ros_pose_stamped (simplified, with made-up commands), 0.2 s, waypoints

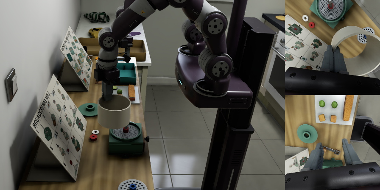R 400 -188 252, 0 1 -100, -97 -26 0, 46. L 456 221 279, 0 0 -100, -48 87 0, 5. Base. Camera 434 1261 869, -9 -87 -48, -100 7 7
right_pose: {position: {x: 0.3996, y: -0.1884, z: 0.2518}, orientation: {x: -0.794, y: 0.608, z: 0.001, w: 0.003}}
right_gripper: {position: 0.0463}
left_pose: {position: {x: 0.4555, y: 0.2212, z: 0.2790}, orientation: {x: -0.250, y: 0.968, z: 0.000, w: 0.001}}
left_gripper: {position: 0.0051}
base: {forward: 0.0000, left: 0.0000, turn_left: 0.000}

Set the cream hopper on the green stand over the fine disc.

right_pose: {position: {x: 0.3996, y: -0.1884, z: 0.2519}, orientation: {x: -0.794, y: 0.608, z: 0.000, w: 0.003}}
left_pose: {position: {x: 0.4394, y: 0.1729, z: 0.2986}, orientation: {x: -0.278, y: 0.961, z: 0.001, w: -0.002}}
left_gripper: {position: 0.0000}
